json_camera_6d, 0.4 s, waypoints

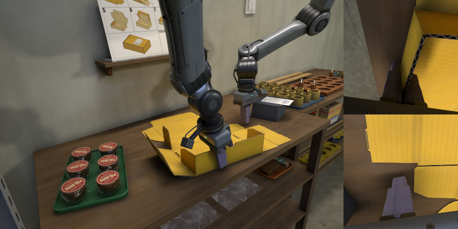R 306 21 893, 8 94 33, -83 25 -49, 0. L 144 139 633, 29 84 46, -41 -33 85, 7. Base. Camera 390, -7 -93 -36
{"right": {"position": [0.306, 0.021, 0.893], "rotation": [0.546, 0.240, -0.802, -0.834, 0.245, -0.494], "gripper": 0.000}, "left": {"position": [0.144, 0.139, 0.633], "rotation": [-0.863, 0.441, -0.248, -0.411, -0.326, 0.851], "gripper": 0.007}, "base": [0.000, 0.000, 0.000]}

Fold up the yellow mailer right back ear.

{"right": {"position": [0.296, 0.035, 0.895], "rotation": [0.546, 0.242, -0.802, -0.834, 0.246, -0.493], "gripper": 0.000}, "left": {"position": [0.145, 0.147, 0.634], "rotation": [-0.863, 0.439, -0.249, -0.409, -0.321, 0.854], "gripper": 0.000}, "base": [0.000, 0.000, 0.000]}
